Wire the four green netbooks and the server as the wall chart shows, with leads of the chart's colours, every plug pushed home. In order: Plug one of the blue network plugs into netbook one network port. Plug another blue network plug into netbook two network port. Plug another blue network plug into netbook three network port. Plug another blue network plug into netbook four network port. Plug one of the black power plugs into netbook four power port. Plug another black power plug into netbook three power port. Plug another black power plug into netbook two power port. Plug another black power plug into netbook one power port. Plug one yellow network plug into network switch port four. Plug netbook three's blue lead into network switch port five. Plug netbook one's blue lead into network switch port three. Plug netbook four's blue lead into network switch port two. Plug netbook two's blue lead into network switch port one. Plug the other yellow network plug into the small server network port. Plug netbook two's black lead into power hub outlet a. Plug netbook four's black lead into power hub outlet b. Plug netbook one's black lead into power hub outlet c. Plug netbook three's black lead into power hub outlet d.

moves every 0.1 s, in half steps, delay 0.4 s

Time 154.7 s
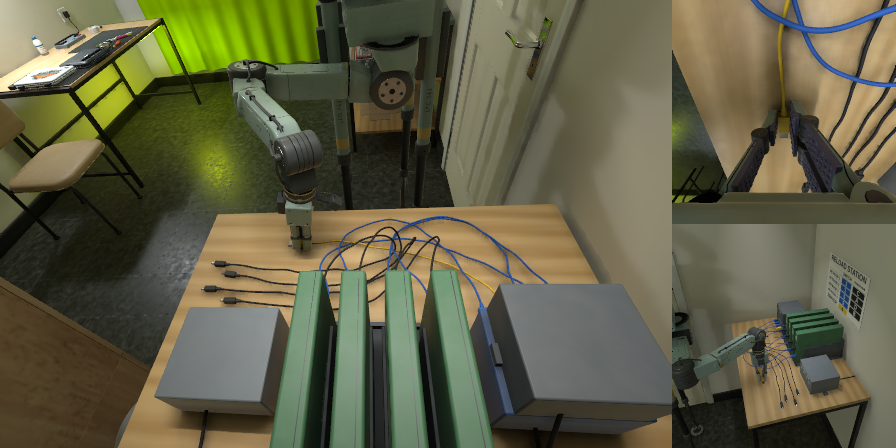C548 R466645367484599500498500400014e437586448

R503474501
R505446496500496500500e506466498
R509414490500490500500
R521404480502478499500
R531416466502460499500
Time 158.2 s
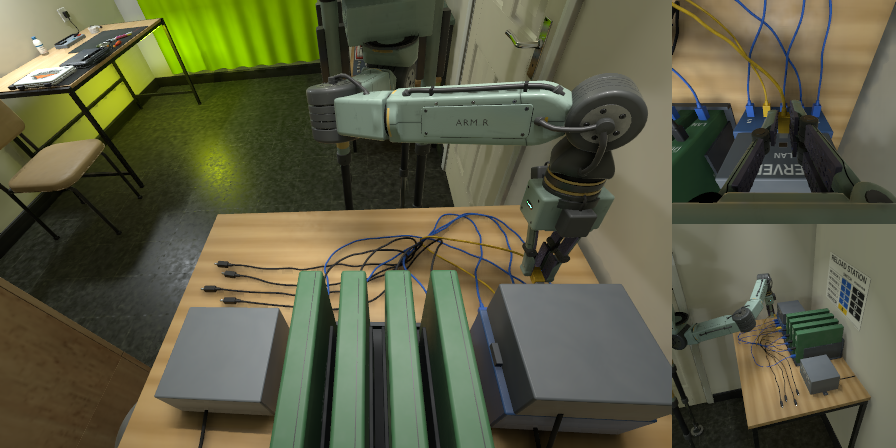C548 R570616322499599484600500494014e494572377

R499500492
R500500487
R500500487
R498500488
R498500488
R499500490
R501500489
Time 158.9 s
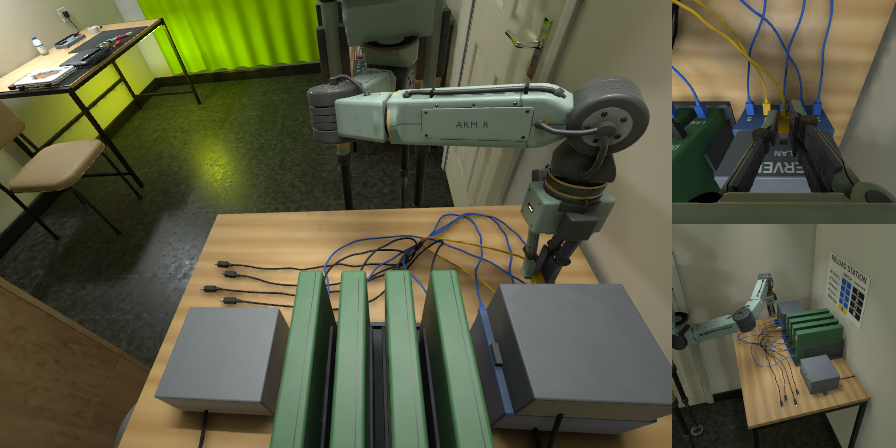C548 R570616320499599484600500494014e495573376

R501500489
R501500489
R498500488498500501500
R499500485
R499500485
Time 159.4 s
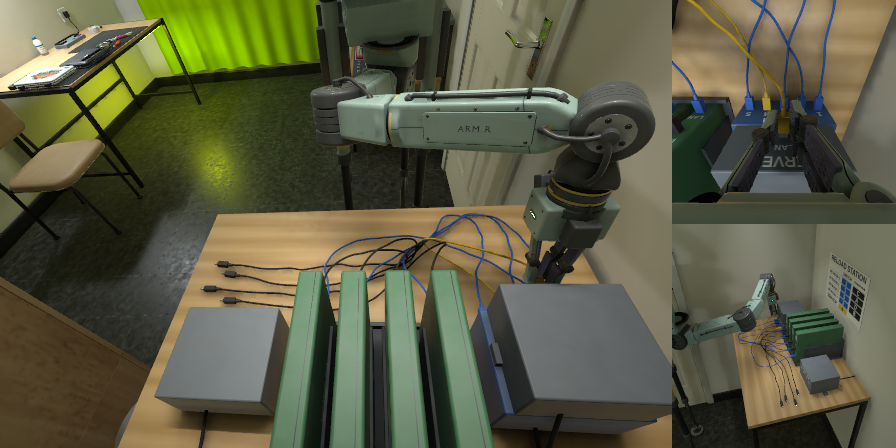C548 R569616317499599484600500494014e496573376

R499500484
R498500482
hold
R499500490
hold
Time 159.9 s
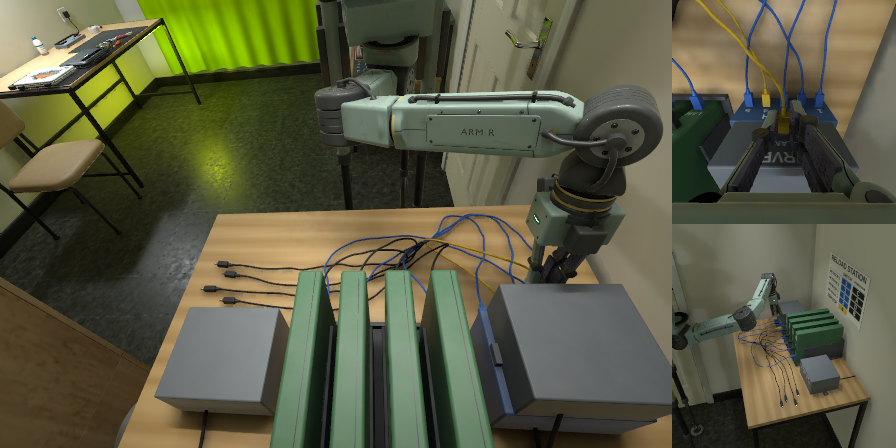C548 R569616315499599485600500494014e498573375

hold
R499500496
R499500503
hold
R499500503
hold
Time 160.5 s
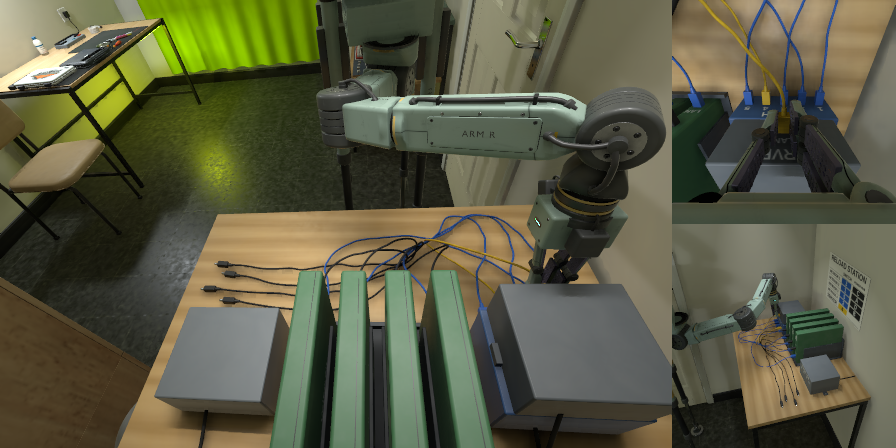C548 R569616314499599485600500494014e498574375

hold
R499500503500500500510
R499500503500500500507
hold
hold
R501492502
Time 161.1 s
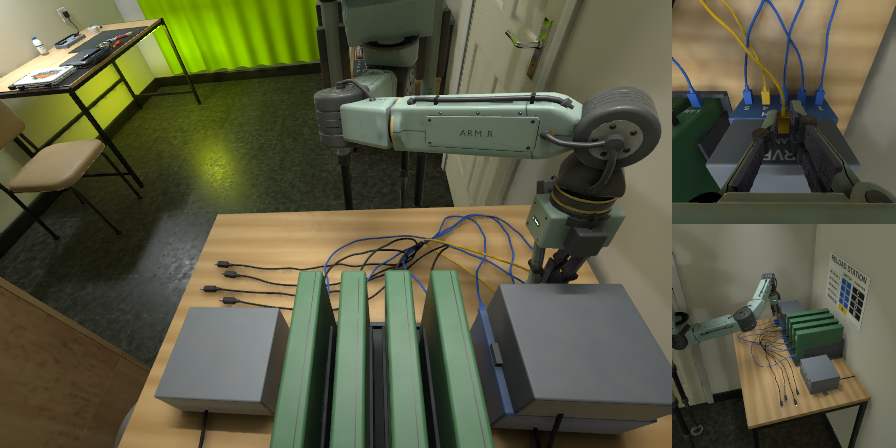C548 R569617314499599484600500494014e497574375

R500476506
R479462520500506500500e486474513
R445458542502514499500e450468532
R411464555502522499500
R391478558502528499500
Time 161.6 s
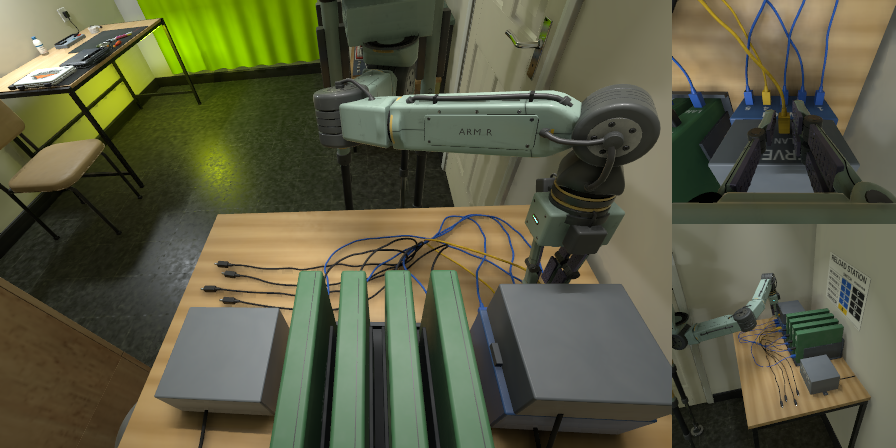C548 R569616315499599484600500494021e497574375

R379490549503534501500e404492560
R376498538503536501500e412494564
R370502527503538501500e421498565
R368504521504540499500e426504567
R367504518504542499500e432506567
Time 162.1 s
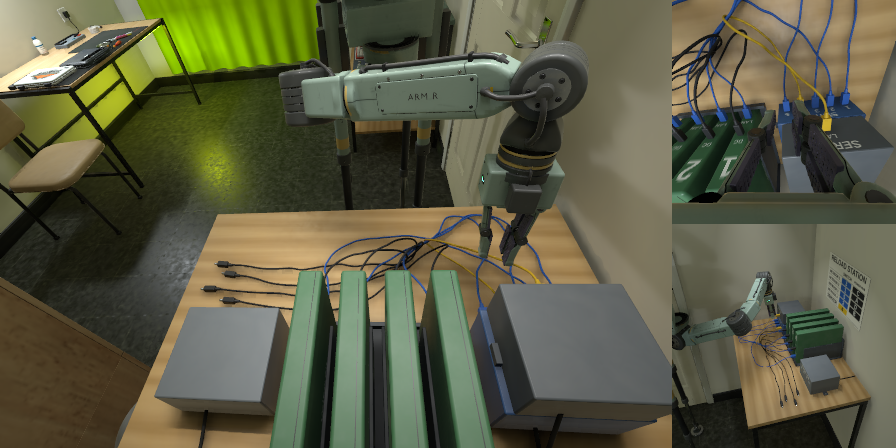C548 R550607327497599484597499477021e482568384

R369506517502542499500e440506567
R369506517503540501500e447506567
R367506518503540501500e452508565
R370506515502540499500e458508563
R372508514502538499500e465508558
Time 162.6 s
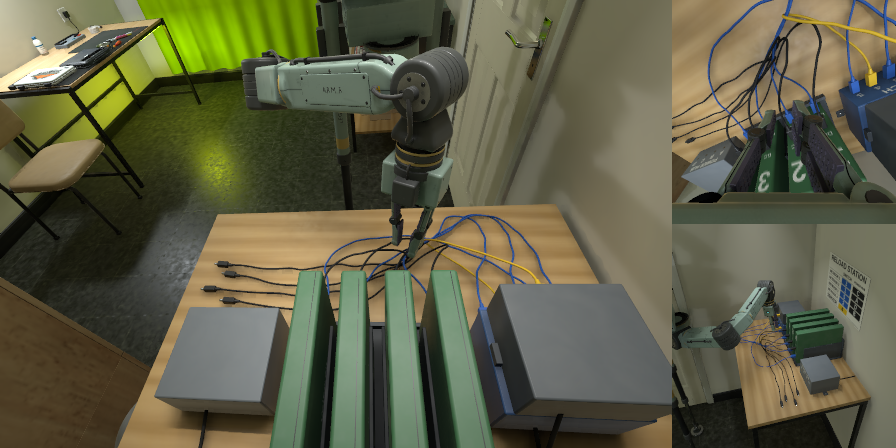C548 R516608333493599487583499445021e461568402

R370512510502534499500e471508552
R368520509501530502500e474514547
R373526505501526502500e477518539
R374530501500524500500e481524530
R371532499500522500500e484522522
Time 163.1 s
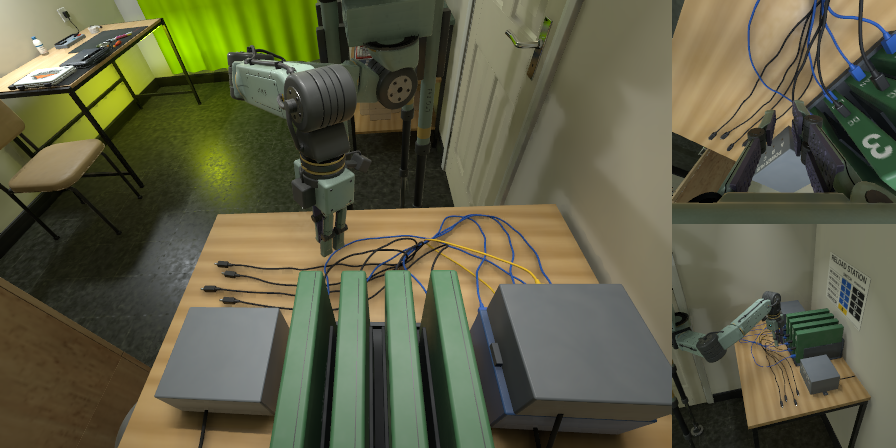C548 R482610337490599492559500419021e449570419

R371534499500520500500e489520516
R379532499501518502500e492520509
R386530499499518503500e494520502
R411524499499514503500e497512499
R436518498499510503500
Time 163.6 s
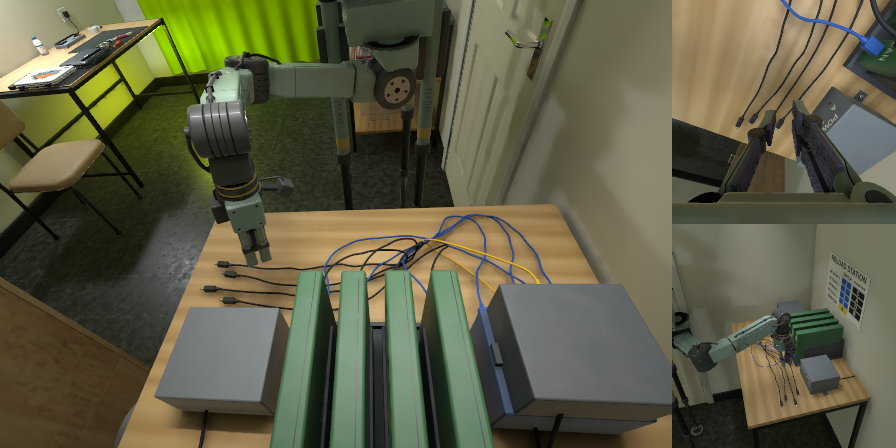C548 R448617338489599495539500408021e443576428

R459510497501506502500
R474506498500504500500
R487502498
hold
hold
